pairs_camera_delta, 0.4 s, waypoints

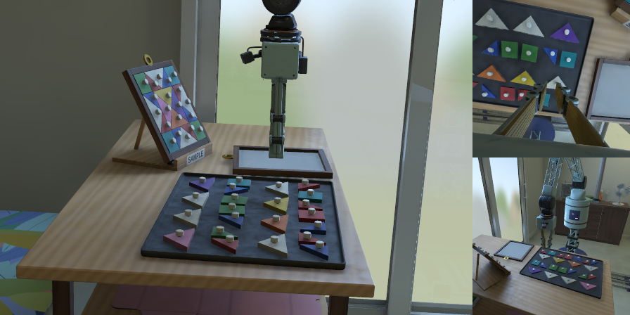R 92 -26 1795, -2 97 25, 5 -25 97, 25. Camera 1293, 4 -97 -25

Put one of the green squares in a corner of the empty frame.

position x=-94 y=+61 z=-73 rotation rx=-0.4 ry=-0.4 rz=+1.0
